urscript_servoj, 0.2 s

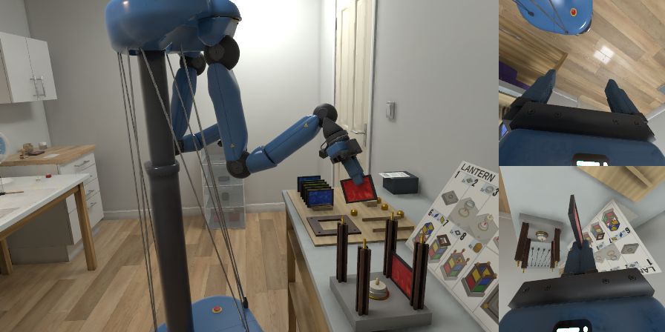R joints 34 1 125 -21 -96 30, 386 -516 222, 18 -55 -81, 95 31 0, 5. L joints 9 -25 134 0 -109 -9, 271 244 110, 0 0 -100, 0 100 0, 94. Torso joints 795. Base. Camera -248 -1283 512, 34 91 -24, 93 -36 -5
servoj([0.5881, 0.0128, 2.1880, -0.3715, -1.6841, 0.5282]) # right
rq_move(241) # right
servoj([0.1499, -0.4363, 2.3407, 0.0019, -1.9033, -0.1539]) # left
rq_move(0) # left
set_torso([0.795])
set_base([0.000, 0.000, 0.0000])

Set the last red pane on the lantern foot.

servoj([0.7147, 0.0649, 2.1486, -0.3743, -1.6759, 0.5021]) # right
rq_move(255) # right
servoj([0.1489, -0.4365, 2.3409, 0.0011, -1.9033, -0.1531]) # left
set_base([0.000, 0.000, 0.0002])
